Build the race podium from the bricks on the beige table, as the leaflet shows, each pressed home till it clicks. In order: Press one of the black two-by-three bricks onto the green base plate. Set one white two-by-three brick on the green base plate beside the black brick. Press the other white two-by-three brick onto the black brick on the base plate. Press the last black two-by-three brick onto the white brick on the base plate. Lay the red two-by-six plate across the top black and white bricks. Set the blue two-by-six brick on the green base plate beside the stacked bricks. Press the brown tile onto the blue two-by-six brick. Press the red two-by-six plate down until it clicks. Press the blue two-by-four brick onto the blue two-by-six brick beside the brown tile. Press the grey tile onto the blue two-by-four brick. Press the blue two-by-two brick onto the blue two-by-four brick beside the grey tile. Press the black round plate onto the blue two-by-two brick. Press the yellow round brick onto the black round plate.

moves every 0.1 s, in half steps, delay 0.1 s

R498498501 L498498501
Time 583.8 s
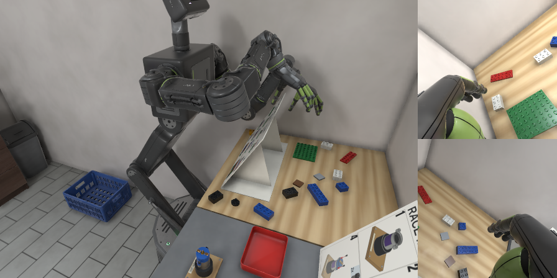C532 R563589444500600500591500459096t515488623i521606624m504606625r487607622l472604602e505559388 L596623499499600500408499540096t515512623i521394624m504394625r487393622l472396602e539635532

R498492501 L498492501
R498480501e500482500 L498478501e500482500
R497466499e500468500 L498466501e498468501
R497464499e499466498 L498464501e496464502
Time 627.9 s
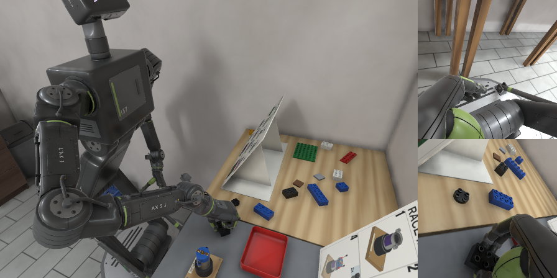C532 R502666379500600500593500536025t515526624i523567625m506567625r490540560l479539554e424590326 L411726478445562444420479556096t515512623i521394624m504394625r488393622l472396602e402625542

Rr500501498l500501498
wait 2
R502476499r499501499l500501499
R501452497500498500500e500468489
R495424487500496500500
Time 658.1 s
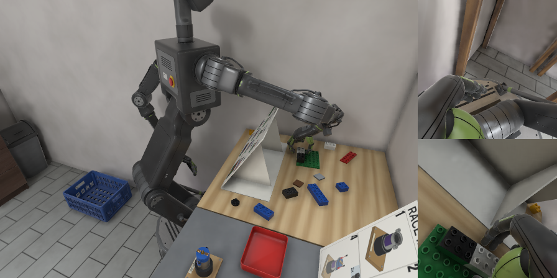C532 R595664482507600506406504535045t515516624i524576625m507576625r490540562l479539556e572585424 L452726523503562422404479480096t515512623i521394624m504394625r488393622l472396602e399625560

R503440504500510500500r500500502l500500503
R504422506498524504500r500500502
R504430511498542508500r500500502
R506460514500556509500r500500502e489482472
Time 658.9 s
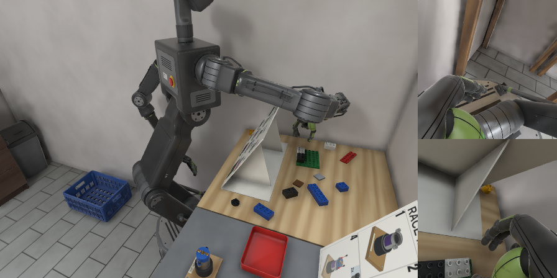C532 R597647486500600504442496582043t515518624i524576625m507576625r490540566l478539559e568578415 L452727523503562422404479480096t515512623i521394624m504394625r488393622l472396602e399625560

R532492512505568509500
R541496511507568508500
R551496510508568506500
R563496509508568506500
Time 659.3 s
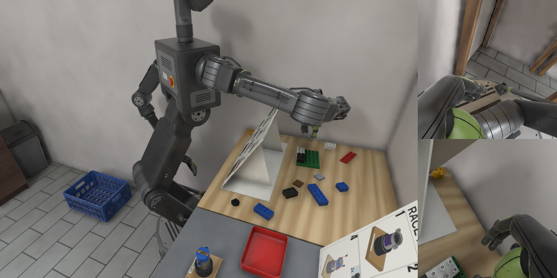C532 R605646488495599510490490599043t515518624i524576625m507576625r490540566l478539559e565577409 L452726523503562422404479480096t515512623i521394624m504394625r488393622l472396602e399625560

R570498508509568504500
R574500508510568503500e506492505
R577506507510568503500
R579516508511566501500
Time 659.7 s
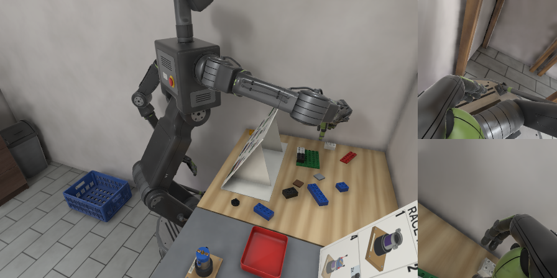C532 R621646490498598518540484590043t515518624i524576625m507576625r490540566l478539559e565577408 L452726523503562422404479480096t515512623i521394624m504394625r488393622l472396602e399625560

R559528507509552500500
R531538504505528498500
R512536504501510498500
hold
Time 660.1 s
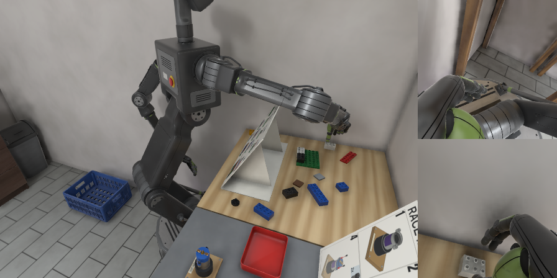C532 R631653491504597524566480572043t515518624i524576625m507576625r490540566l478539559e567577413 L452726523503562422404479480096t515512623i521394624m504394625r488393622l472396602e399625560

hold
R500498500
hold
hold
R506506505494490499500
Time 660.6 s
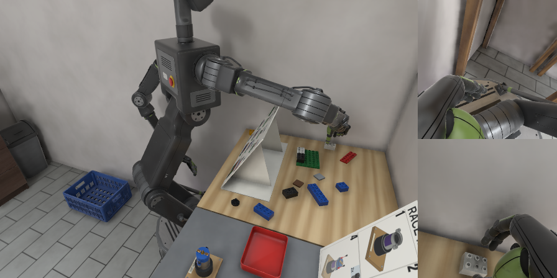C532 R632654491504597524566479572043t515518624i524576625m507576625r490540566l478539559e568578414 L452726523503562422404479480096t515512623i521394624m504394625r488393622l472396602e399625560

R513516511490480497500
R513530515490474497500
R512542512492476498500
R507544508496486500500
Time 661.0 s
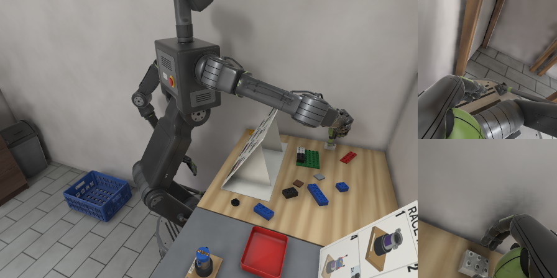C532 R634659493503598518555483582043t515518624i524576625m507576625r490540566l478539559e569583418 L452726523503562422404479480096t515512623i521394624m504394625r488393622l472396602e399625560

R503536504
R499520502
R497506501
hold
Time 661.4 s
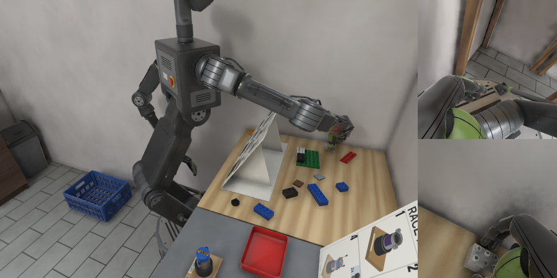C532 R635665493502599517552484584043t515518624i524576625m507576625r490540566l478539559e569590423 L452726523503562422404479480096t515512623i521394624m504394625r488393622l472396602e399625560

hold
Rt500504500i500496500m500495500
hold
Rt500504500i500496500m500495500
Rt500504500i500496500m500495500
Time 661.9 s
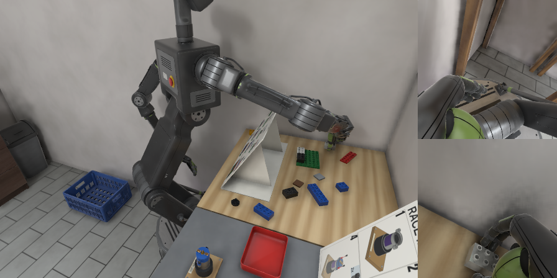C532 R634665493502599517552485584038t515520624i524573625m507572625r490540566l478539559e569590423 L452726523503562422404479480096t515512623i521394624m504394625r488393622l472396602e399625560

Rt500504500i500496500m500495500
Rt500504500i500496500m500495500
Rt500504500i500496500m500495500
Rt500499500i500496501m500500499
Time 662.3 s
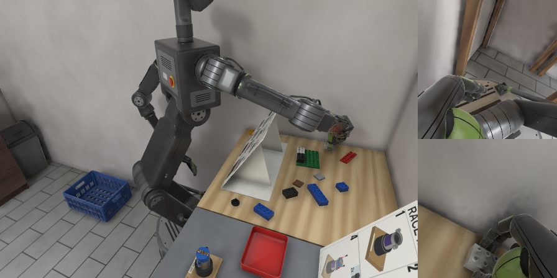C532 R634665493502599517552485584030t515523624i524569625m507567626r490540566l478539559e569590423 L452726523503562422404479480096t515512623i521394624m504394625r488393622l472396602e399625560

Ri500496500
Rt500508498i499498499m500495498
Rt502521495i499493497m499489497r500500497l501500498
Rt503532490i498488496m499484495
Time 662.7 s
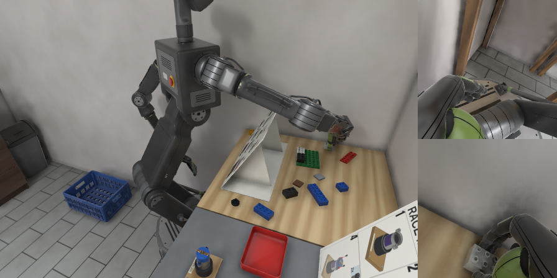C532 R634665493502599517552485584029t515522624i524566625m507567625r490540566l478539559e569590423 L452726523503562422404479480096t515512623i521394624m504394625r488393622l472396602e399625560

R500496500t503533489i498486496m499484494r500500497l501501497
R498480495r500500497
R493460488500496500500t503532488i498485495m499483493r500500497l501500498e498470477
R475452479500476500500r500500497l500500498e495476471
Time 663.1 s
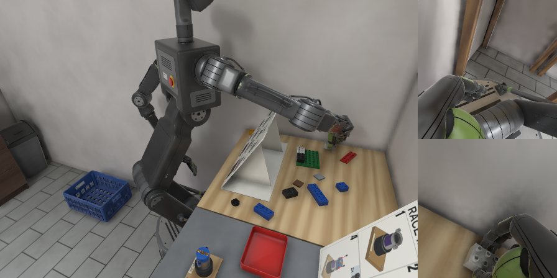C532 R634664493502599517552485584026t515525624i523566625m506566625r490540562l479540556e569589422 L452726523503562422404479480096t515512623i521394624m504394625r488393622l472396602e399625560

R458456472500456500500r500500497l500500498e488488470
R450470471500442500500e491502482
R448482474500434500500r500501497l500501498e496502496
R445490475502432501500
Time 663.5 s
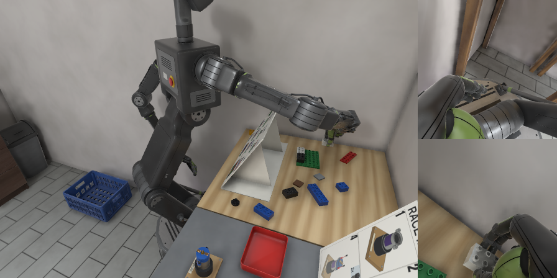C532 R627656487498599516527485595026t516525624i523566625m506566625r490540559l479540554e567585416 L452726523503562422404479480096t515512623i521394624m504394625r488393622l472396602e400625560

R447490476502432501500
R447490476499432502500t502532488r499501499l500501499
R445490475499432502500
R447488476501432503500
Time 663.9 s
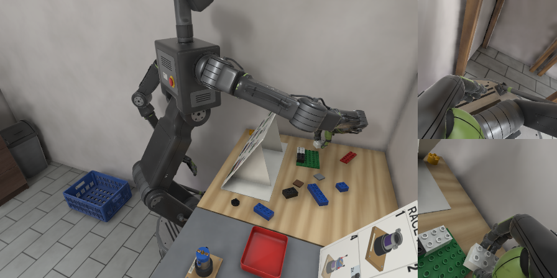C532 R615654481491599514478485596026t516525624i523566625m506566625r490541557l479541552e568586417 L452726523503562422404479480096t515512623i521394624m504394625r488393622l472396602e399625560

R447490476499432502500r500502499l500500499e511492519
R446490478499432502500
R444490477499432502500
R446492478499432502500
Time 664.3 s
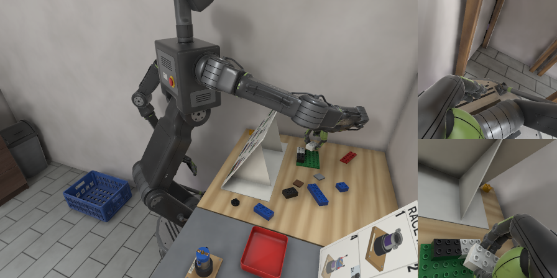C532 R603652476486599508435485574026t515525624i523566625m506566625r490543556l478542551e570585420 L452726523503562422404479480096t515512623i521394624m504394625r488393622l472396602e399625560

R450498480499438502500
R464516487499456502500
R479528492499474502500
R490522497
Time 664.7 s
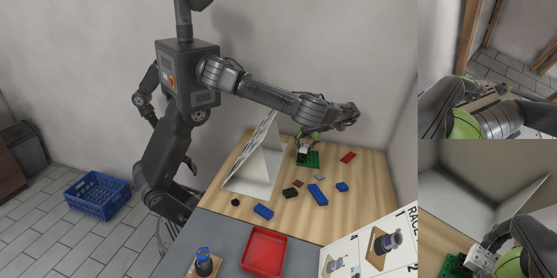C532 R593653471484599501410485540026t515525624i523566625m506566625r490543556l478541551e570586422 L452726523503562422404479480096t515512623i521394624m504394625r488393622l472396602e399625560

hold
R500500500500500500500
Rt501531488
hold
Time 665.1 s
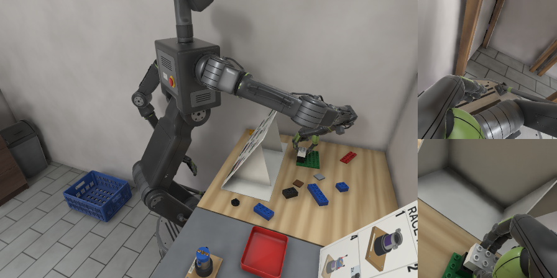C532 R592656470483599500408484536026t515525624i523566625m506566625r490543556l478541551e571587423 L452726523503562422404479480096t515512623i521394624m504394625r488393622l472396602e399625560

hold
R497500501499496497500
R496504503499492493500
R496506503499492493500
